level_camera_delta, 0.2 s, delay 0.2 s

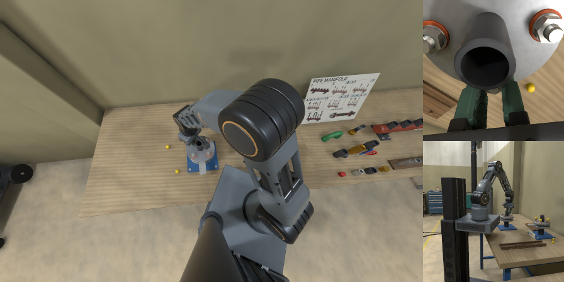R -93 614 291, 0 100 0, -55 0 -84, 18. Base. Head 22 65. Camera 1589, 0 91 42, 100 0 0

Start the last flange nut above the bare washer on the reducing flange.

R500500500500500500515 B500500500
